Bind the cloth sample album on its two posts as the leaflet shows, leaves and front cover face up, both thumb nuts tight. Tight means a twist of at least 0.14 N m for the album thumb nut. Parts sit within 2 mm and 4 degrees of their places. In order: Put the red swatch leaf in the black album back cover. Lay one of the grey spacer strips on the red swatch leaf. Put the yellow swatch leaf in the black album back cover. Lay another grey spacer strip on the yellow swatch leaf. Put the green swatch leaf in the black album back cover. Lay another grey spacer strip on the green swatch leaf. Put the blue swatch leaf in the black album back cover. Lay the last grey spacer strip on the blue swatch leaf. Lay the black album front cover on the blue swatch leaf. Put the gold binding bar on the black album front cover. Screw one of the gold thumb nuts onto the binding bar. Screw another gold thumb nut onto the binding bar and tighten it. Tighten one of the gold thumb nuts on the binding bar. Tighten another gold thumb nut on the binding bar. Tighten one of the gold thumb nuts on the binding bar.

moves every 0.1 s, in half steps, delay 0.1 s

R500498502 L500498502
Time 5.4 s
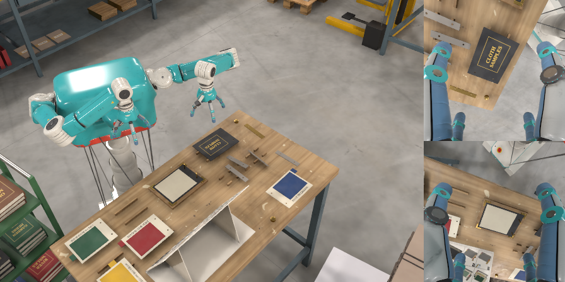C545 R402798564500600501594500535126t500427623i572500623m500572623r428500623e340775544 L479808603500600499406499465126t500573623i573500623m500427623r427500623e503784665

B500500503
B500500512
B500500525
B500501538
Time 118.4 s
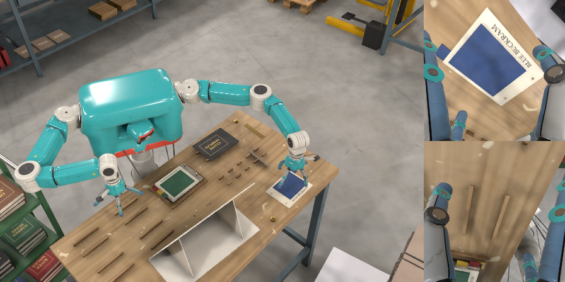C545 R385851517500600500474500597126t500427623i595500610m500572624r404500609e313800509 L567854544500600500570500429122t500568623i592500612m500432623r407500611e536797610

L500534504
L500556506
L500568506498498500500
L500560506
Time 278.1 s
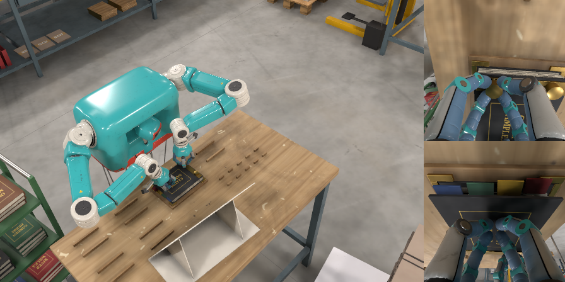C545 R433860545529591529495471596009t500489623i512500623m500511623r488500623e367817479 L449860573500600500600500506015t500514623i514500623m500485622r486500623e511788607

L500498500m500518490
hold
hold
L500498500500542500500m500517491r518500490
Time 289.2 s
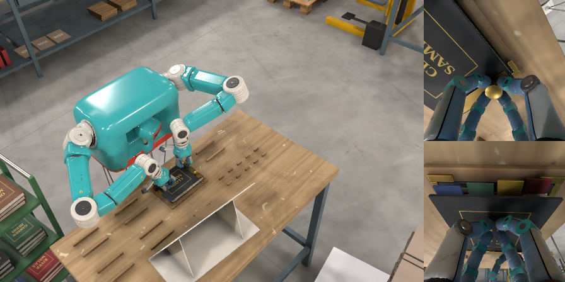C545 R433860545529591529495471596009t500489623i512500623m500511623r488500623e367817479 L449860573500600500429500571015t500514622i515500622m500485622r486500622e510782606

L502494498500612500500
L502496498500612500500
L500496500500614500500i479501487m500516490r519501488e500494500
L500496506502616500500i478501486m500512493r518501489
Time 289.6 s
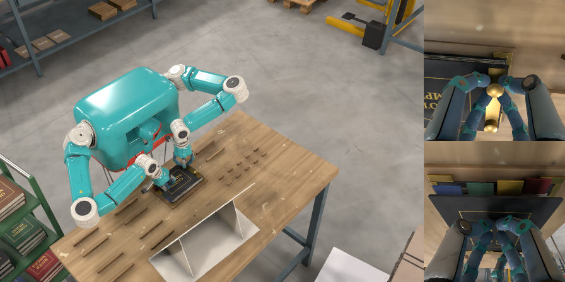C545 R433860545529591529495471596009t500489623i512500623m500511623r488500623e367817479 L449860572499600499503501600015t500517623i517500624m500488620r487500622e510782606

L501498510502616498500t500480490i476501485m500507497r516501491
R500506502 L503498516504608498500i475500484m500509494r516500490
L508500521506572496500
L509498517504532498500t500476488m500510494r514500491
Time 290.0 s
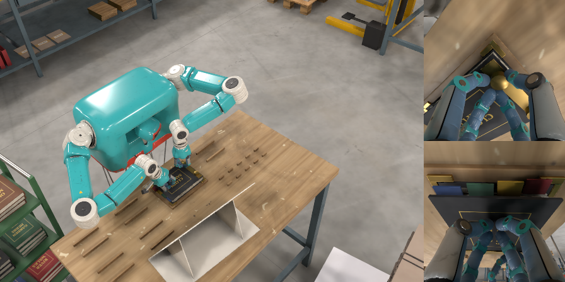C545 R433860545529591530495471595009t500489623i512500623m500511623r488500623e367817479 L447860571499600498574502567015t500524625i514500623m500495617r493500619e509782605

L511498515504510498500t500478490i480500488m500507496r513500493
hold
Rt500493503
hold
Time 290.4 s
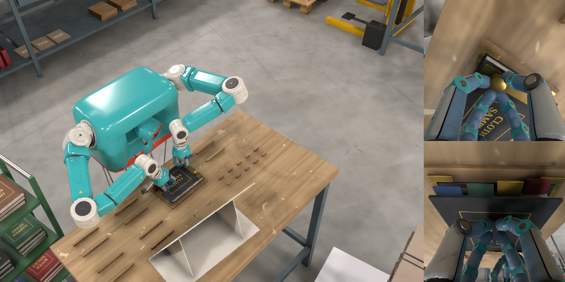C545 R433860545529591529495471595009t500489623i511500623m500511623r488500623e367817479 L447860571499600498583502555014t500522625i515500623m500494617r492500619e509782605

Lt500486494i487500493m500504498r508500496
Lt500495499i495500498m500501500r503500499
Lt500501500i501500500m500499500r499500500
Lt500503500i501500500m500499500r498500500
Lt500504499i502500499m500499499r498500499
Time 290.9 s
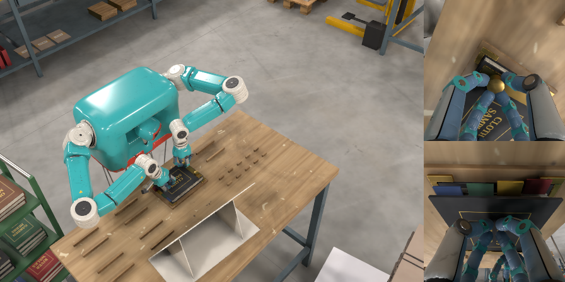C545 R433860545529591529495471596009t500489623i512500623m500511623r488500623e367817479 L448860572499600499583501555019t500522625i519500624m500489619r488500621e509782606

Lt500505500i502500499m500499499r498500499
Lt500502500
Ri506500503 Lt500501500i501500499m500502498r500500499
L500498504
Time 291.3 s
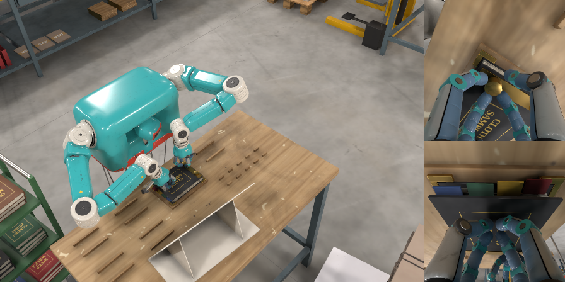C545 R433860545529591529495471596009t500489623i512500623m500511623r488500623e367817479 L449860573500600499583501555027t500526625i521500623m500486619r486500620e509782606

L498492504m500504498
L498486504500492500500m500505498e498484502
L498488504500456500500
L500494502500416500500m500504498
Rt500493503 L500496500500394500500m500504498
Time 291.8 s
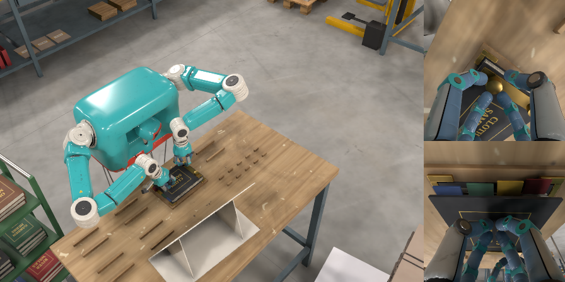C545 R433860545529591529495471596009t500489623i511500623m500511623r488500623e367817479 L448858573500600499575501566025t500526624i521500623m500487618r486500620e509780606

L500496500500388500500
L500496500500388500500m500501499e496494498
L500498500500388498500t500499500i501500501m500496503r496500502
L500498502500388498500m500494504
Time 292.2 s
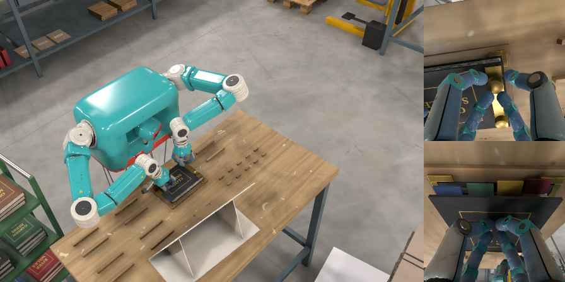C545 R433860545529591529495471596009t500489623i511500623m500511623r488500623e367817479 L449858573500600500505500600022t500526624i521500623m500491617r486500620e509780606

L500496502500388500500t500498499i501500500m500493504r495500502
L500498502498388500500m500494503
L500498500498386500500t500498499m500495502r497500501e498496500
Ri507500503 L498496500500386500500m500495502r497500501
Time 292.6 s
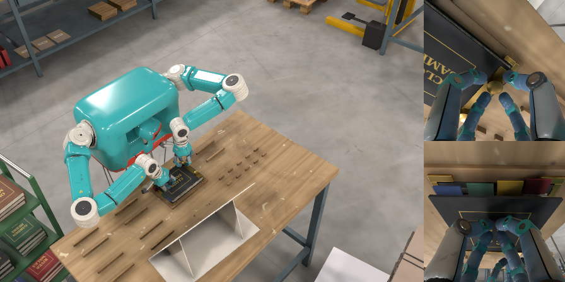C545 R433860545529591529495471596009t500489623i511500623m500511623r488500623e367817479 L449858573500600500430500572026t500524624i522500623m500484621r482500622e509780606

L500496500500388500500r497500501
L500498500500388500500t500499500m500497501
Rt500492503 L500498500500388498500m500498501
L498496500500388498500e496492496
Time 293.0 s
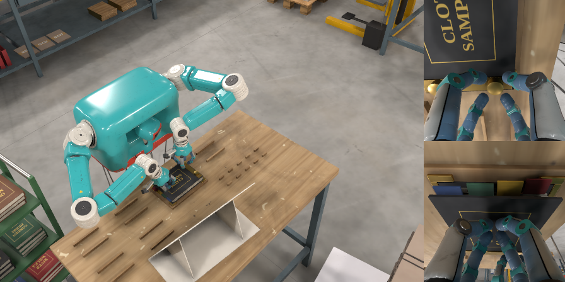C545 R433860545529591529495471596009t500489623i511500623m500511623r488500623e367817479 L449858573499600500400499496030t500523623i522500623m500480622r479500623e509779606

L500496500498388498500
L500496502498388500500m500499500r499500500
L500498502500386500500
L500498500500386500500
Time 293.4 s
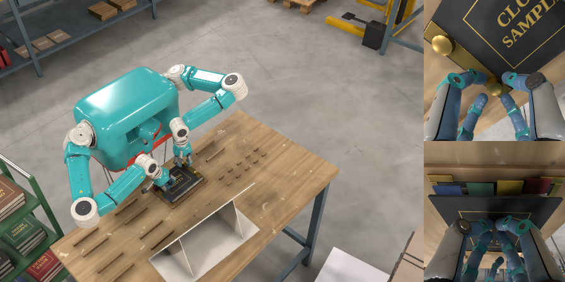C545 R433860545529591529495471596010t500488623i511500623m500511623r488500623e367817479 L449858573500600499443499418031t500522623i522500623m500478623r478500623e509779606

Rt500493504 L498498500500388500500e500494500
L500496500500388500500
L500496502500388498500
Rt500493503 L500498500500388498500
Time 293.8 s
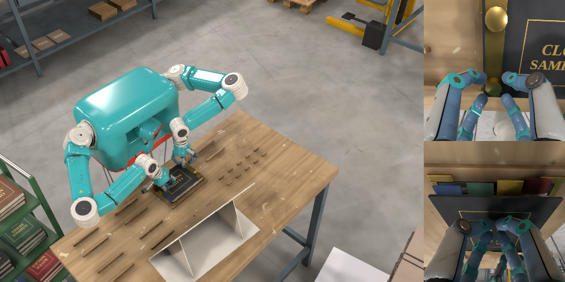C545 R433860545529591529495471596009t500489623i512500623m500511623r488500623e367817479 L448858573499600500513500401031t500522623i522500623m500478623r478500623e508778606

L500498500500388500500
L500496500500386500500e498494500
L500496502500386498500
L498502500500388498500
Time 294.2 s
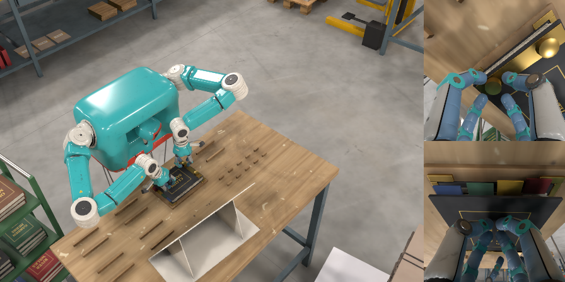C545 R433860545529591529495471596009t500489623i512500623m500511623r488500623e367817479 L449858573500600500582500443031t500522623i522500623m500478623r478500623e508778606

L500506500498396500500t500495500i496500500m500504500r504500500
L500504500498432500500t500494500m500505500
L500500500500470500500t500494500i495500500r504500500
Ri507500502 L500500500t500496500i495500500m500505500r505500500
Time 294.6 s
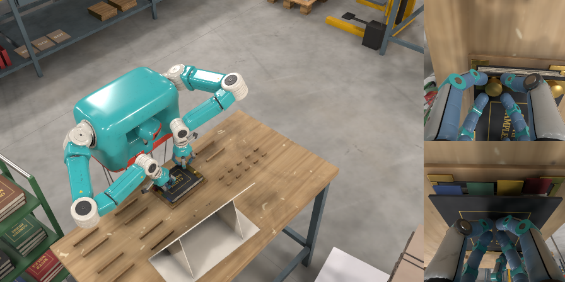C545 R433860545529591529495471596009t500489623i512500623m500511623r488500623e367817479 L449859573500600499600500509025t500519623i520500623m500480623r480500623e508778606

Lt500499500i495500500m500504500r505500500
Lt500495497i493500497m500506497r506500497
Lt500491495i489500494m500510494r510500495
Rt500493502 Lt500490495i488500493m500512494r510500494
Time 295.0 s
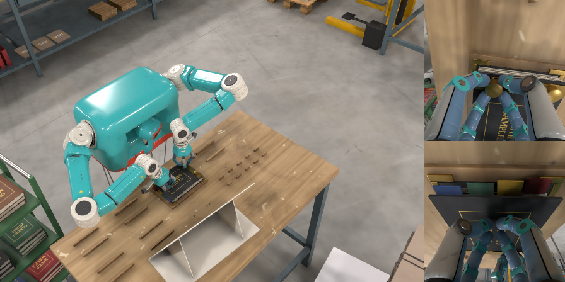C545 R433860545529591529495471596009t500489623i513500623m500511623r488500623e367817479 L449860573500600500599500512019t500516623i517500624m500484623r485500623e508779606

Lt500492496i489500494m500510495r508500495
Ri506500503 Lt500491496i488500494m500511495r509500495
Ri505500503 Lm500511494
Rt500494503 Lt500491495m500512494r510500495
Li487500493
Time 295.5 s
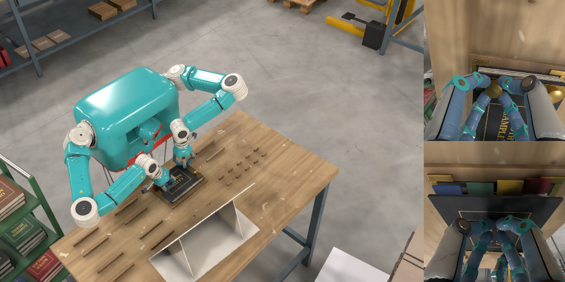C545 R433860545529591529495471596010t500488623i512500623m500511623r488500623e367817479 L449860573500600500599500512016t500515623i516500622m500485622r486500621e508779606

L498494500
L498492500
hold
Rt500495503 Lt500489495i485500492m500514493r512500494
Lt500487493i483500490m500516491r514500492
Lt500486493i481500489m500518490r516500491
L498492500500524500500t500485492i480500488m500518489r517500490
L498492500500568500500t500486492i481500489r516500491e496492498
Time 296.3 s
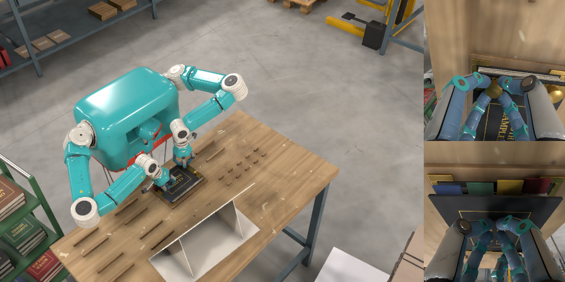C545 R433860545529591529495471596010t500488623i512500623m500511623r488500623e367817479 L449860573500600500599500512015t500515622i516500622m500485622r486500621e508779605

L498492500500602500500
L498492500500616500500t500487493m500517490
L498494500500618502500
L498494500500618502500r515500492e498498500
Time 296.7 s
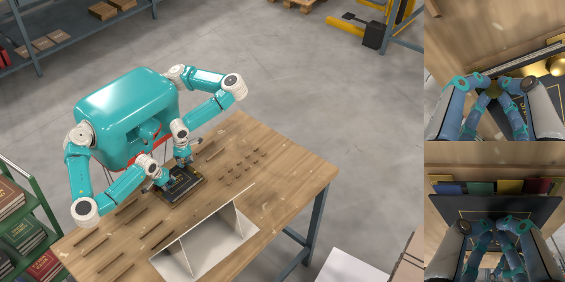C545 R433860545529591529495471596010t500488623i512500623m500511623r488500623e367817479 L448860573500600499587500450015t500514622i515500622m500485622r486500621e508779605

Ri505500502 L500492500500618500500
L498492500500618500500
L500494500500618500500
L500494500502620500500e500496500
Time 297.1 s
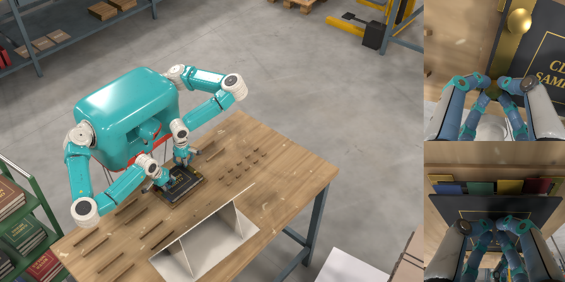C545 R433860545529591529495471596009t500488623i512500623m500511623r488500623e367817479 L448860573500600499518499402015t500514622i515500622m500485622r486500621e508779605

Rt500495502i504500502 L500492500502620500500i483501490r514501492
L500492500500618502500t500488493
L500494500500618502500e502494504
L500494500500618500500
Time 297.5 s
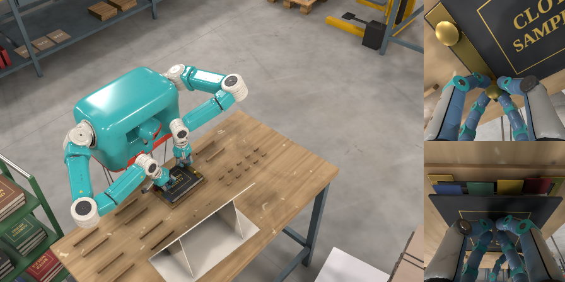C545 R433860545529591529495471596009t500488623i512500623m500511623r488500623e367817479 L448860573500600500436500424015t500514622i515500622m500485622r486500622e508780606

L500492500500594500500
L500492500500550500500
L500494500500516500500
hold
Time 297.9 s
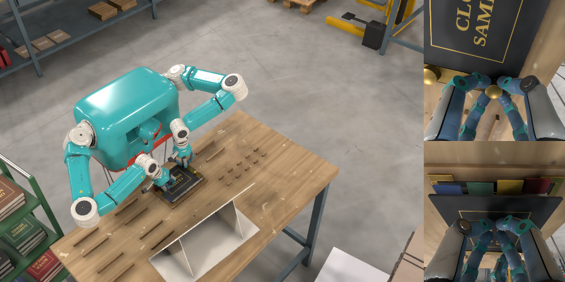C545 R433860545529591529495471596009t500488623i512500623m500511623r488500623e367817479 L448860573500600500402500478015t500514622i515500622m500485622r486500622e508779606

L500492500500500500500t500487493i482500490m499518490r515500492
hold
hold
L500494500500542500500
L500494500500584500500m499517490
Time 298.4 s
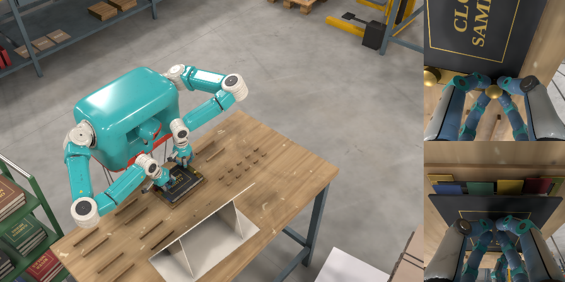C545 R433860545529591529495471596009t500488623i512500623m500511623r488500623e367817479 L448860573500600500402500482015t500514622i515500622m500485622r486500622e508779606

L500492502500602500500t500487493i484501491r515500492e500494502
L500494506502606500500i488501493m499516491e498492500
L500494504502608500500m499515491r518501490
L500494504502608500500t500489494i489501494m498514493r516501491
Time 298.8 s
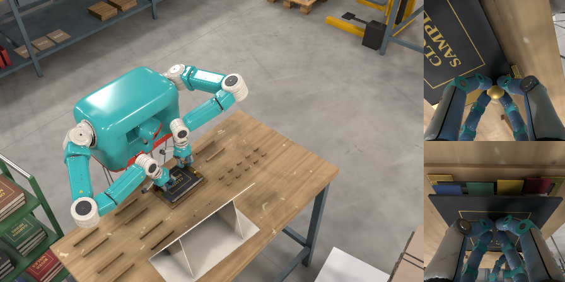C545 R433860545529591529495471596009t500489623i512500623m500511623r488500623e367817479 L448860573500600499416500554015t500515623i513500621m500485622r483500623e508779606

L502494504502608500500i489501494m498514493r516501491e500496502
L502494504500608500500i489501494m498514492r516501491
L502494502500608500500i489501494m497515492r516501491
L502494502502608500500i488501494m497515492r516501491
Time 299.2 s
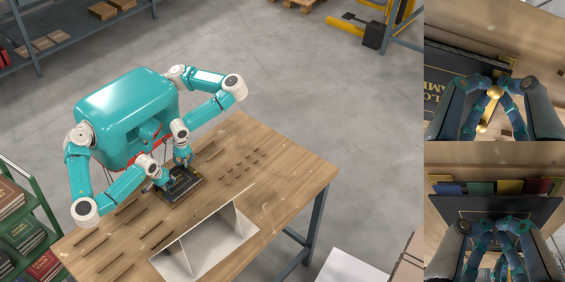C545 R433860545529591529495471596009t500489623i512500623m500511623r488500623e367817479 L448860573499600499480501598016t500515623i514500621m500485622r484500622e508779606

L502494500502606500500m497515492r516501491e500494500
L504494500500606500500t499488494i488501494m497515492r517501491
L502492500498608500500t499488494m497515492r517501491
L502492500500602500500t499488493i488501493m496515492r516501491e498494500
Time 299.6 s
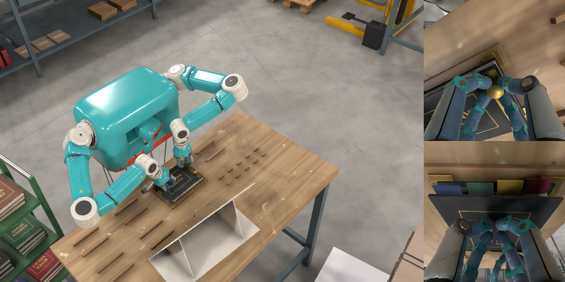C545 R433860545529591529495471596009t500489623i512500623m500511623r488500623e367817479 L448860573499600500555501583016t500514623i514500622m500485622r484500622e509780606

L502492498500566498500t499488493m496515492r516501491
L502492498500526498500i489501494m496514492r516501491
L502492498500506500500i489501494m496514492r516501491
Lt499489494i489501494m496515492r517501491
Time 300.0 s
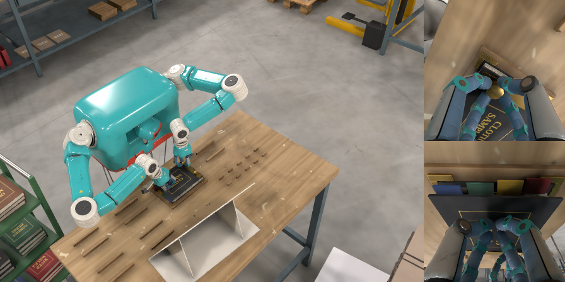C545 R433860545529591529495471596009t500489623i512500623m500511623r488500623e367817479 L448860574500600500584500555015t500514623i514500621m500485622r484500622e508779606

Lt499488494i488501494m496515492r517501491
Li488501494m496515492
Lt499491495i491501496m497512494r513500493
Lt500497498i497500498m499504498r505500498
Lt500501500i501500500m500499500r499500500
Lt500502500i502500500m500498500r498500500
Lt500503500i503500500m500497500r497500500
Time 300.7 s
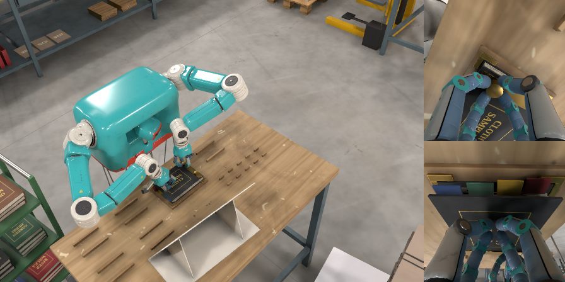C545 R433860545529591529495471596009t500489623i512500623m500511623r488500623e367817479 L449860573500600500584500555019t500516623i516500622m500483623r483500623e509779606

Lt500503500i503500500m500496500r496500500
Lm500497500r498500500
Lt500502500r499500500
Lt500502500i501500500m500499500r499500500
Lt500502500i502500501m500499501r498500501
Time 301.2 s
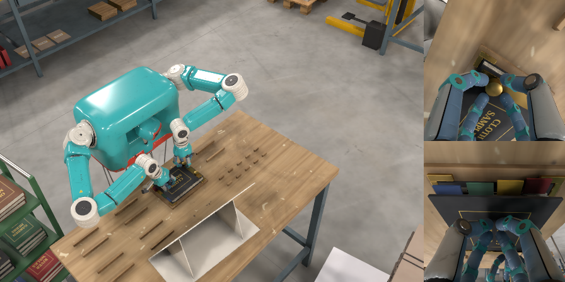C545 R433860545529591529495471596009t500489623i512500623m500511623r488500623e367817479 L449859573500600500583500555027t500520623i520500622m500480622r480500622e509779606

Lt500502500m500498501
L498492500i502500501
L498486500500494500500m500499500r499500500
L498486500498456498500
L498492500500416498500
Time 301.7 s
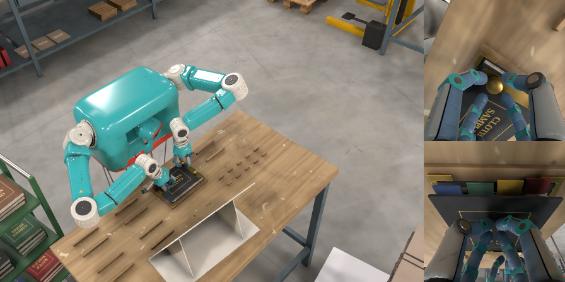C545 R433860545529591529495471596009t500489623i512500623m500511623r488500623e367817479 L449858573500600500580500560030t500522623i521500623m500478623r478500623e508778606

L500496500500396500500
L500498500500390500500e498494500
L500498502498388500500
L500496500498388500500
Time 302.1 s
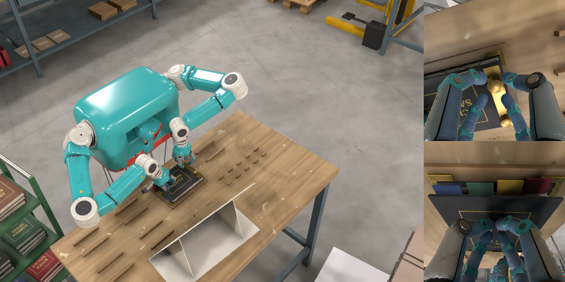C545 R433860545529591529495471596009t500489623i512500623m500511623r488500623e367817479 L448858573500600500517500599030t500522623i522500623m500478623r478500623e508778606

L500496500500388500500
L500496502500386500500
L498498502500386498500e498492498
Rt500495503 L500498500500388498500
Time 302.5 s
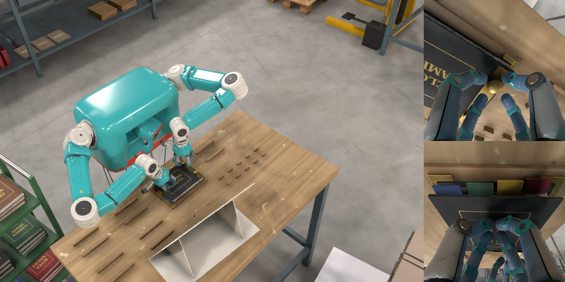C545 R433860545529591529495471596009t500489623i512500623m500511623r488500623e367817479 L449858573500600499438500578031t500522623i522500623m500478623r478500623e508777606

L500496500500388500500
L500496500498388500500
L498496500498388500500e498492500
L498498500500388500500
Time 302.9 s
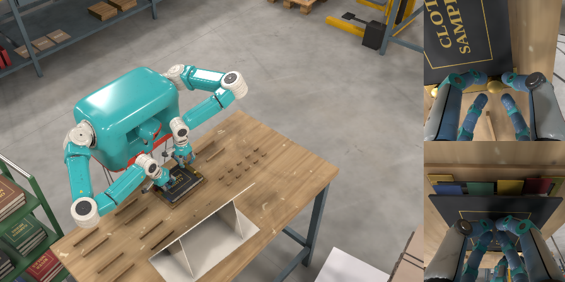C545 R433860545529591529495471596009t500489623i512500623m500511623r488500623e367817479 L449858573500600499400500507031t500522623i522500623m500478623r478500623e508777606

L500498500500388500500
L500498502500386498500
L500496502500386498500
L500496500500388500500e494490499
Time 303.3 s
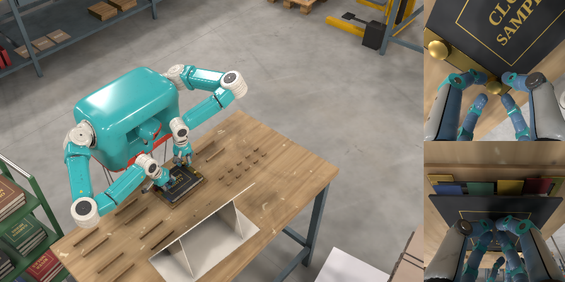C545 R433860545529591529495471596009t500489623i512500623m500511623r488500623e367817479 L448858573500600500428500431031t500522623i522500623m500478623r478500623e507776606

L500496500498388500500
L500496500498388498500
Rt500494502 L498496500500388500500
L498498500500388500500
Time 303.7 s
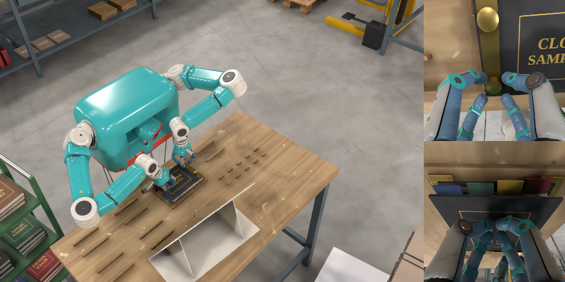C545 R433860545529591529495471596009t500489623i512500623m500511623r488500623e367817479 L449858573500600499502499400031t500522623i522500623m500478623r478500623e507774606

L500498500500386500500
L500496502500386500500e494490499
L500496502500388500500
L500498500500388498500
